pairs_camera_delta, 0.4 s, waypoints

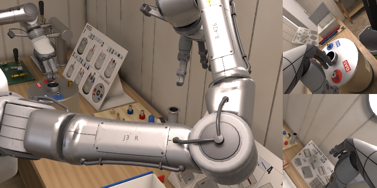R 127 -53 1032, -3 88 48, 68 -33 65, 104, tips 9 -10 133, 25 112 135, 7 113 135, -11 113 131. L -374 -80 1683, 7 83 55, -61 -40 69, 56, tips 13 -15 134, 25 -86 135, 7 -86 135, -11 -43 71. Base. Camera 980, 3 -88 -48

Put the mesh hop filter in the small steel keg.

R: position x=+0 y=+0 z=+0 rotation rx=+0.1 ry=+0.0 rz=+0.0 | L: position x=+4 y=-14 z=-9 rotation rx=+0.0 ry=-0.4 rz=-0.2 grip=-1 thumb thumb_x=+0 thumb_y=-1 thumb_z=+0 index index_x=+0 index_y=+0 index_z=+0 middle middle_x=+0 middle_y=+0 middle_z=+0 ring ring_x=+0 ring_y=+0 ring_z=+0 | base forward=+0 left=+0 turn_left=+0.0
